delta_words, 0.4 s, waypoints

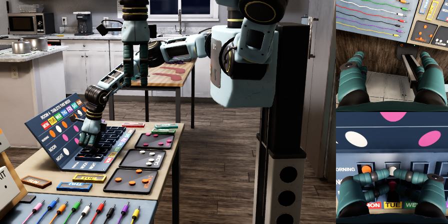R -308 545 1447, -20 98 3, 14 0 99, 6, tips 19 -12 108, 19 10 107, -19 13 109, -19 -13 109. L -76 172 962, 0 100 0, -4 0 100, 112, tips 19 66 131, 19 -66 131, -19 -66 131, -19 66 131. Base. Camera 572, 0 26 96, 100 1 0

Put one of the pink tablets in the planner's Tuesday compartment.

R down 2 away 2 tipaway 0 close 1t500501499i500500500m500496498r500504498 L right 0 tipaway 0 B500500500
